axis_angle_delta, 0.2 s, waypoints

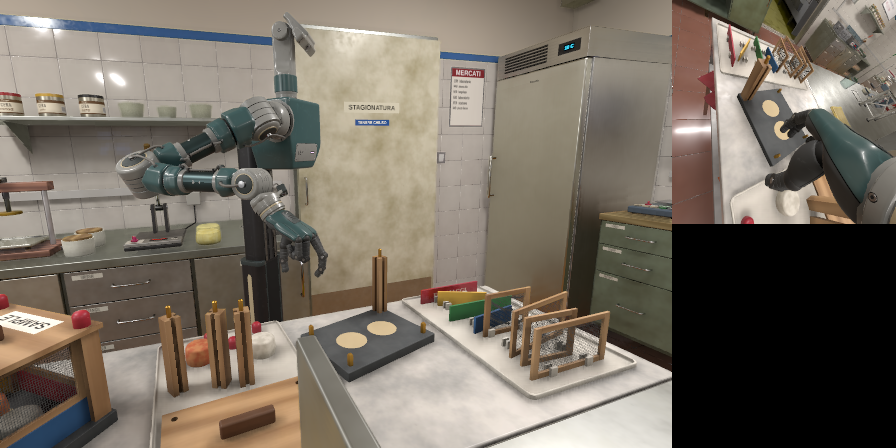R 305 -364 153, 1 1 -100, 99 10 1, 70, tips 15 4 125, 24 89 126, 6 89 126, -10 40 66, -22 39 59. Base. Camera 717 -1018 406, -43 88 -19, 90 44 -2

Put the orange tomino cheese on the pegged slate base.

position: -2.5 -4.6 -1.2; rotation: -0.26 0.12 -0.96 1.5; gripper: 7.0; thumb: 0.0 0.1 0.0; index: 0.0 0.0 0.0; middle: 0.0 -0.1 0.0; ring: 0.0 0.0 0.0; little: 0.0 0.0 0.0
base: 0.0 0.0 0.0
